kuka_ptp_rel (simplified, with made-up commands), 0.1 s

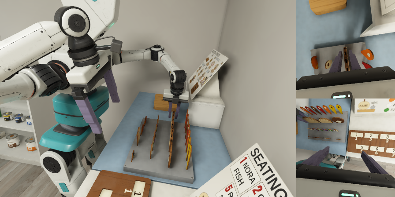R joints 135 83 -93 125 -57 102 -129, 314 -294 280, 17 25 -95, 3 -97 -25, 128. L joints 100 26 -108 89 -87 91 -24, 491 178 62, -1 26 -97, 100 7 0, 26. Torso joints 380. Base. Camera 529 -724 531, -19 90 -39, 97 24 7

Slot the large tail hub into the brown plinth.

L: GRIP(2.7)
